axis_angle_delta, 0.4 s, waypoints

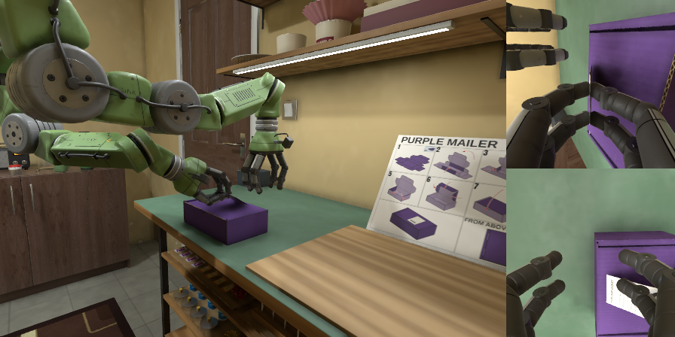R 564 -109 966, -1 0 -100, -100 -5 1, 60, tips 18 -38 147, 18 38 146, -18 38 146, -18 -38 147. L 465 -47 950, 87 4 -50, -50 -2 -87, 0, tips 18 3 145, 18 -6 146, -18 -5 145, -18 4 145. Base. Camera 56 -681 1136, 62 77 -16, 78 -63 1

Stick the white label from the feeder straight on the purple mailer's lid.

right position: -1.0 6.5 -2.8; rotation: 0.17 -0.48 -0.86 1.7; gripper: 6.0; thumb: 0.0 0.0 0.0; index: 0.0 0.0 0.0; middle: 0.0 0.0 0.0; ring: 0.0 -0.1 0.0
left position: -0.8 0.0 -1.1; rotation: -0.09 -0.15 -0.98 0.7; gripper: 0.0; thumb: 0.0 -2.7 -1.9; index: 0.0 3.9 -3.0; middle: 0.0 3.8 -3.0; ring: 0.0 -3.7 -2.8
base: 0.0 0.0 0.0
